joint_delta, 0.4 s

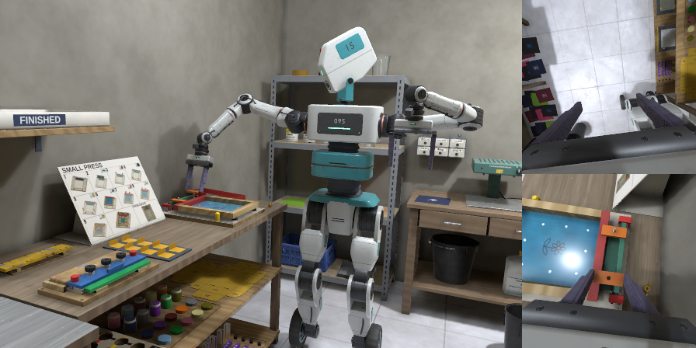R joints 34 111 -75 91 -53 34 -36, 307 -658 872, 36 0 -93, -1 -100 0, 69. L joints 112 70 -91 114 -75 105 -134, 380 330 1079, 0 0 -100, 0 -100 0, 128. Torso joints 384. Base. Camera 2056 459 1275, -91 -40 -15, -40 91 3

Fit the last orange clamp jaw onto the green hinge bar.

R498488490495501486496490 B500500500
